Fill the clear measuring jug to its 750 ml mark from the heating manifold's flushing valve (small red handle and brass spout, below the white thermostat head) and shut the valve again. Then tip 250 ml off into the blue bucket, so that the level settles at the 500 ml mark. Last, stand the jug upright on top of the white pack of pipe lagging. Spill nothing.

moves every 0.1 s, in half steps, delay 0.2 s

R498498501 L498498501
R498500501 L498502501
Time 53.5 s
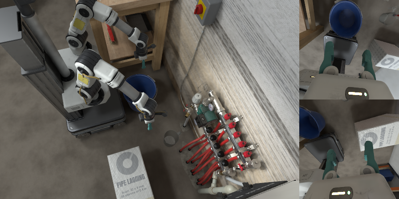C565 R505756340500600500531500405072e443665370 L495761441500600500531500405072e428670456

R498508501e500512500 L498510501e500512500
R499520502e500524500 L500522500e500524500
R499534502e500538500 L500534500e500538500
R498542499e500544500 L498542499e500544500
R498554499e502548499 L498552501e502548501
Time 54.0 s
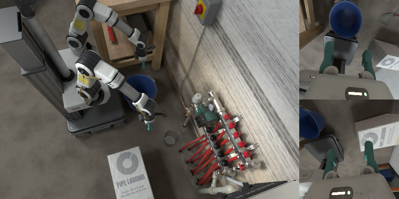C565 R505759340500600500531500405072e443669370 L495764441500600500531500405072e428674456

R498556501e505548497 L498556501e504548499
R499550502e502546499 L499550502e502546499
R498544501e500546500 L498546501e500546500
R498542499e499546502 L498542501e498546499
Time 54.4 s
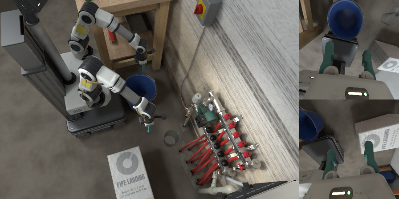C565 R505770340500600500531500405072e444678370 L495775441500600500531500405072e429683456

R498544499e500546500 L498546501e500546500
R499542502e500546500 L500542500e500546500
R498544501e498546499 L498544499e500546500
R498544501e500546500 L498544499e500546500
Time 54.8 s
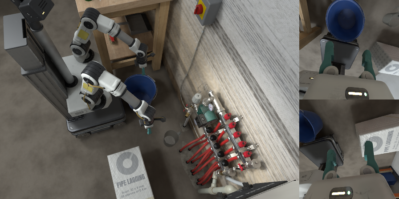C565 R505779340500600500531500405072e444687370 L495784441500600500531500405072e429692456

R498542499e500544500 L498542501e500544500
R500540500e500544500 L499542502e500544500
R499540502e500544500 L499542502e500544500
R499542502e500544500 L498542499e500544500
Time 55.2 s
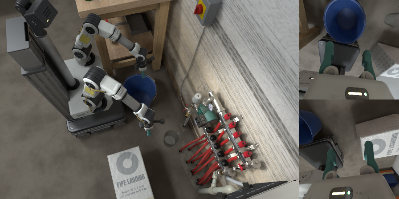C565 R504788340500600500531500405072e444696370 L495793441500600500531500405072e429701456

R498544501e500546500 L498544499e500546500
R498542499e500546500 L498542499e500546500
R498542499e500546500 L499544502e500546500
R500542500e500546500 L499544502e500546500
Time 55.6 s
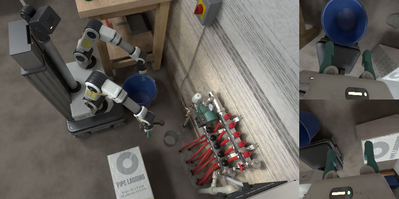C565 R504796340500600500531500405072e444705370 L495801441500600500531500405072e429710456

R499538502e498546501 L499538502e498544501
R499528502e495542503 L498528499e493540502
R498514499e495526503 L498516499e496526501
R498504499
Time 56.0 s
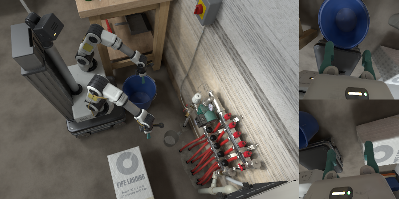C565 R504805340500600500531500405072e443714370 L495810441500600500531500405072e428719456

hold
hold
hold
hold
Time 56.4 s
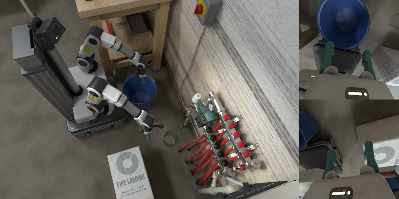C565 R504806340500600500531500405072e443715370 L495811441500600500531500405072e428720456

R506500508501504496500
R514500517505508491500
R530500532509516482500
R543500544514524473500
R562502560518532461500
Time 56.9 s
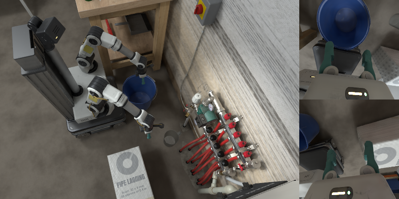C565 R506806342504600502528501404072e443715370 L495811441500600500531500405072e428720456

R575500572518538453500
R584500581518542447500
R583500579514544444500
R571498565510538451500
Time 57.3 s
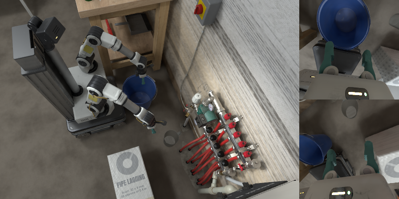C565 R519807354530595509507507400072e442714372 L495811441500600500531500405072e428720456

R556496552506532460500
R549496546502526465500
R554500551499528462500
R567498562497536453500e551524455
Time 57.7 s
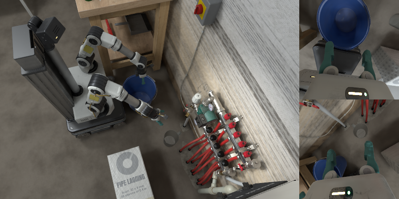C565 R533807366559581503486514402072e443715374 L495811441500600500531500405072e428720456

R580492574496542444500e582540455
R582490576492544441500
R573492571489540447500
R561494562486534454500
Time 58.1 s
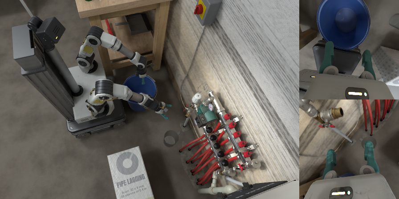C565 R547807378579559484467519407072e457722367 L495811441500600500531500405072e428720456

R545496547487526465500
R530496534491518474500
R515498519494512484500
R506496508
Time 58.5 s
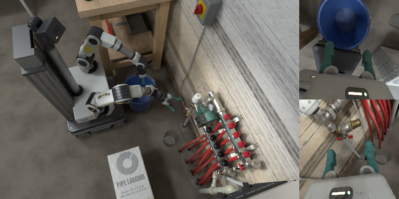C565 R558807388586534462454523414072e474733371 L495811441500600500531500405072e428720456

R501498502
hold
hold
hold
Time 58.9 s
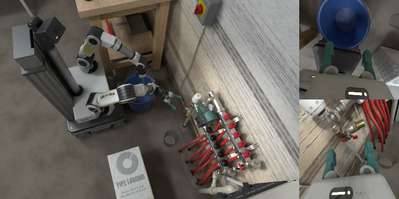C565 R559807390586529459452524416072e476735373 L495811441500600500531500405072e428720456

hold
R498496501
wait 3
R510500495
R522504490
R537510480
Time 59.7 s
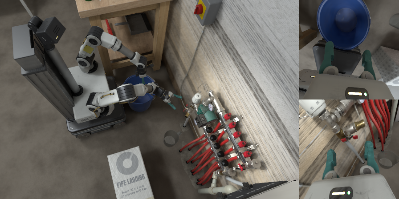C565 R560806390586529459452524416072e476735373 L495811441500600500531500405072e428720456

R549514477
R549514477
R544512479
R532508484
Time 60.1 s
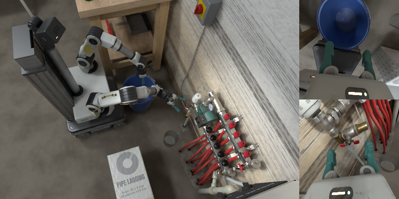C565 R568809385586529458451524416072e479740371 L495811441500600500531500405072e428720456

R524506488
R512502493
R505500497
hold
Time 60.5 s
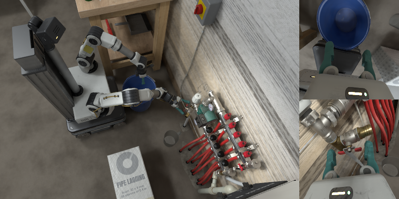C565 R574811383586529458451524416072e481743371 L495811441500600500531500405072e428720456

R499496502500500500460
R499496502500500500460
R498496501500500500460
R498498499
R499498502500498500460
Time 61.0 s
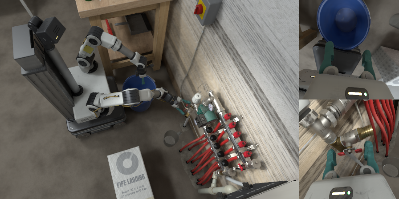C565 R574811383586530458451523416056e481743371 L495811441500600500531500405072e428720456

R499498502500498500490
R499498502500498500490
R499498502501498498490
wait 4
R499498502488502507500
R498498501475506515500
R498498499465508521500
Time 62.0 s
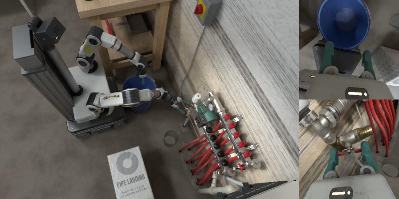C565 R574811383586530458451522416056e482743371 L495811441500600500531500405072e428720456

R498498499464508523500
R498498499464508523500
R498496499464510523500
R498496499464510523500
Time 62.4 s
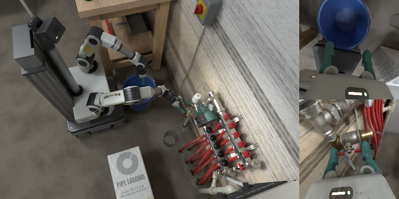C565 R574811382579531447445495416056e483744376 L495811441500600500531500405072e428720456

R498496499463510520500
R498496499463510520500
R498496499463510520500
R498496499465510521500
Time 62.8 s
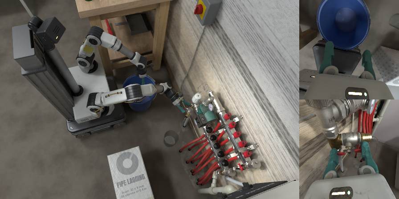C565 R573811382571528436444468424056e485748381 L495811441500600500531500405072e428720456

R499494498465510521500
R499494498462510522500
R499494498463512520500
R499494498463512520500
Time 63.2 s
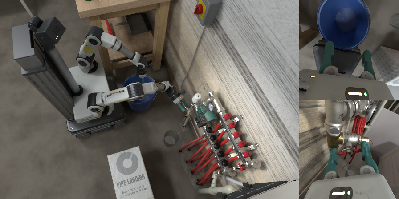C565 R573811382563523426447444437056e487752386 L495811441500600500531500405072e428720456

R499494498463510520500
R499492498463510520500
R499492498465510519500
R498492499476508512500
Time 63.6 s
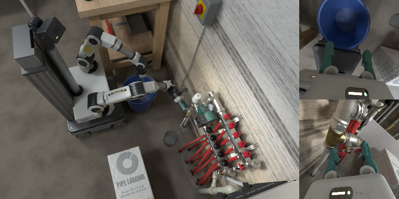C565 R573811382556514419454424455056e489758390 L495811441500600500531500405072e428720456

hold
R498494499
hold
hold
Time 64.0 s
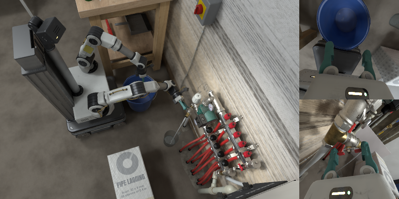C565 R573811382554510416458417463056e489760392 L495811441500600500531500405072e428720456

hold
hold
R499492498
hold
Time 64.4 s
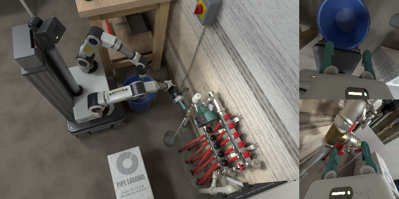C565 R573811382554510416458417463056e489760392 L495811441500600500531500405072e428720456

hold
hold
hold
hold
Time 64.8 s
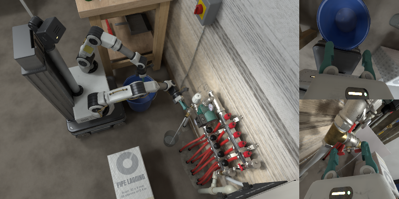C565 R573811382554510416458417463056e489760392 L495811441500600500531500405072e428720456

hold
hold
hold
hold
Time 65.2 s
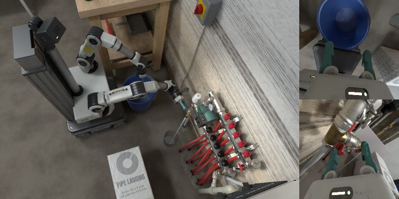C565 R573811382554510416458417463056e489760392 L495811441500600500531500405072e428720456

hold
hold
hold
hold
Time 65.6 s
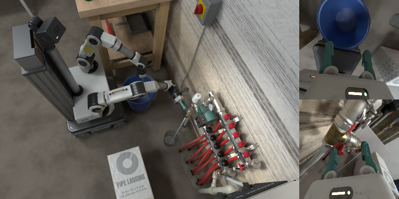C565 R573811382554510416458417463056e489760392 L495811441500600500531500405072e428720456

hold
hold
hold
hold
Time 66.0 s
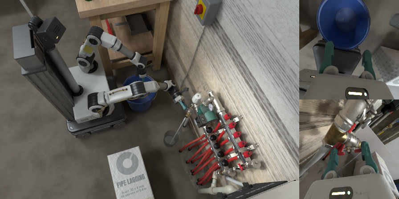C565 R573811382554510416458417463056e489760392 L495811441500600500531500405072e428720456

hold
hold
hold
hold
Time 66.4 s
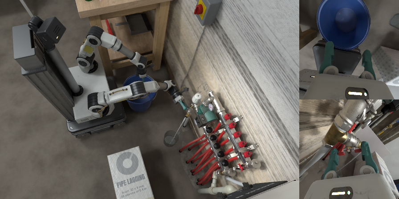C565 R573811382554510416458417463056e489760392 L495811441500600500531500405072e428720456

hold
hold
hold
hold
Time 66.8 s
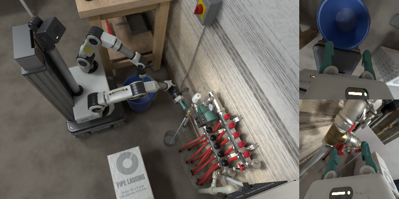C565 R573811382554510416458417463056e489760392 L495811441500600500531500405072e428720456

hold
hold
hold
hold
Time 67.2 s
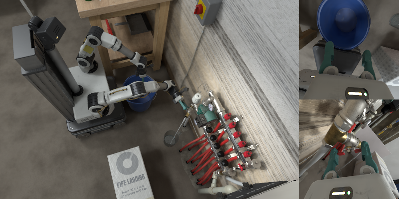C565 R573811382554510416458417463056e489760392 L495811441500600500531500405072e428720456

hold
hold
hold
hold
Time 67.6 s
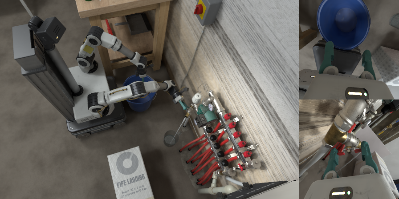C565 R573811382554510416458417463056e489760392 L495811441500600500531500405072e428720456

hold
hold
hold
hold
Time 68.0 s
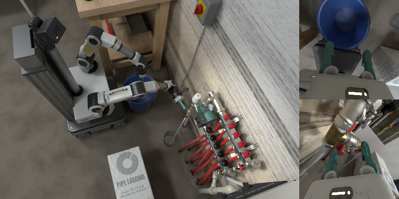C565 R573811382554510416458417463056e489760392 L495811441500600500531500405072e428720456

hold
hold
hold
hold
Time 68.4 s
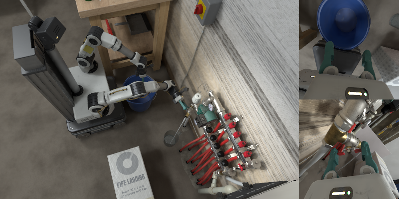C565 R573811382554510416458417463056e489760392 L495811441500600500531500405072e428720456

hold
hold
hold
hold
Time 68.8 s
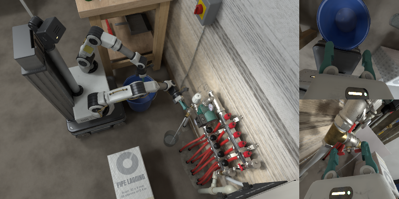C565 R573811382554510416458417463056e489760392 L495811441500600500531500405072e428720456

hold
hold
hold
hold
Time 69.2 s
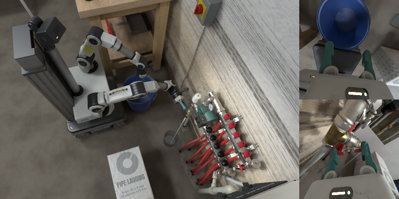C565 R573811382554510416458417463056e489760392 L495811441500600500531500405072e428720456

hold
hold
hold
hold
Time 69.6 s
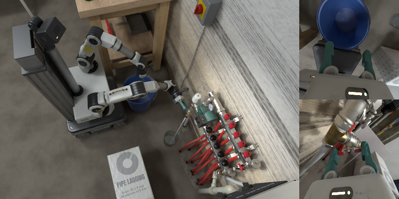C565 R573811382554510416458417463056e489760392 L495811441500600500531500405072e428720456

R499490498497502497500
hold
hold
hold
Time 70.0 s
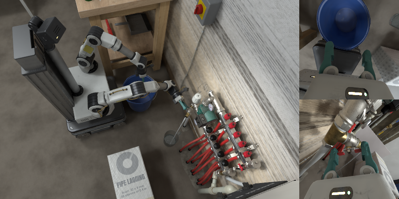C565 R573811382554510416458417463056e489760392 L495811441500600500531500405072e428720456

hold
hold
hold
hold
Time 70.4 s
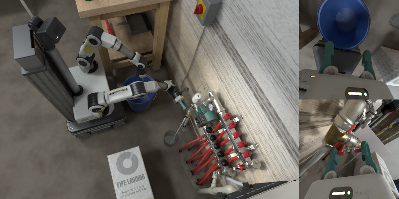C565 R573811382554510416458417463056e489760392 L495811441500600500531500405072e428720456

hold
hold
hold
hold
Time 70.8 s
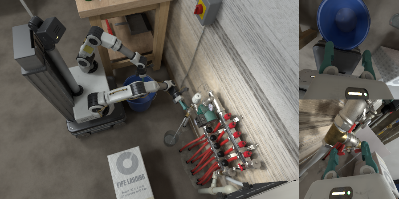C565 R573811382554510416458417464056e489760392 L495811441500600500531500405072e428720456

hold
hold
hold
hold
